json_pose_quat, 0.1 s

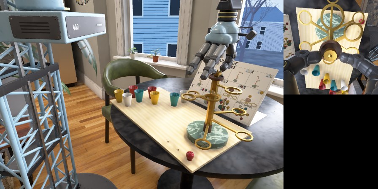R 656 129 311, 0 -1 -100, -74 -67 0, 35, tips 0 -30 158, 30 125 157, 0 28 160, -30 125 157. Base. Camera 452 -563 513, -11 91 -41, 99 12 -1
{"arm": {"position": [0.656, 0.129, 0.311], "rotation": [0.002, 0.914, -0.407, 0.003], "gripper": 0.035, "thumb": [0.000, -0.030, 0.158], "index": [0.030, 0.125, 0.157], "middle": [0.000, 0.028, 0.160], "ring": [-0.030, 0.125, 0.157]}, "base": [0.000, 0.000, 0.000]}

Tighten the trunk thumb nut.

{"arm": {"position": [0.656, 0.128, 0.309], "rotation": [0.005, 0.971, -0.238, 0.000], "gripper": 0.034, "index": [0.030, 0.125, 0.156], "ring": [-0.030, 0.124, 0.158]}}
